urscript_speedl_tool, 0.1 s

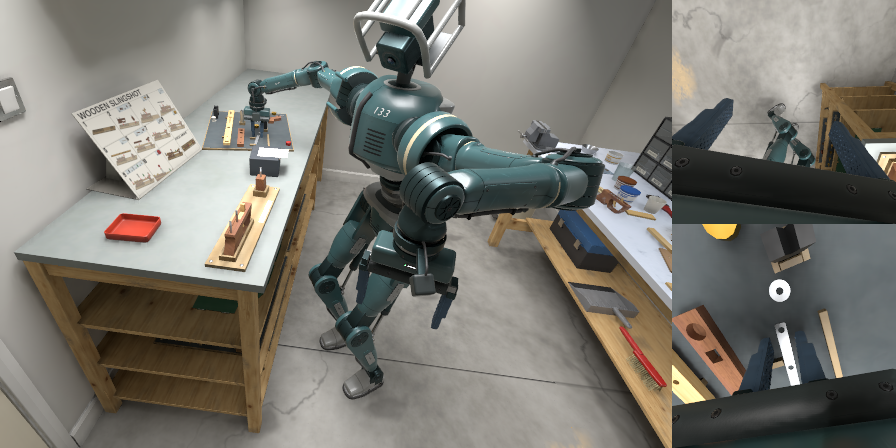R -294 666 1577, 0 100 -1, 100 1 5, 26. L 143 422 377, 1 100 0, -94 1 34, 110. Base. Camera 690, 6 58 81, 99 -10 0

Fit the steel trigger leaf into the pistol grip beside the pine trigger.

speedl(in_tool([0.000, 0.001, 0.016, 0.00, 0.00, 0.00]), a=5) # right
rq_move(195) # right
speedl(in_tool([0.000, 0.000, 0.000, 0.00, 0.00, 0.00]), a=5) # left
rq_move(0) # left
set_base([0.000, 0.000, 0.00])
